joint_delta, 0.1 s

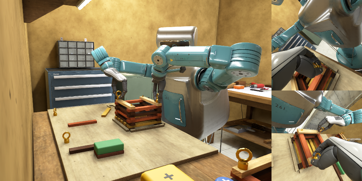R joints 115 16 -81 77 126 -83 -58, 506 9 141, 0 -1 -100, -53 85 -1, 10, tips 15 34 123, 21 57 125, 4 60 125. L joints 143 59 -108 127 141 -65 -53, 370 150 141, 0 0 -100, 37 93 0, 9, tips 17 -36 123, 22 -60 124, 4 -61 125. Torso joints 134. Base. Camera 877 891 338, -46 -87 -18, -89 46 1

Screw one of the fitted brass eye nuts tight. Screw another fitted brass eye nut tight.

R522567473617441634718490t501509498i500495498m501497499 L450432534430547393318491t500493498i500504499m500504499 B500500500
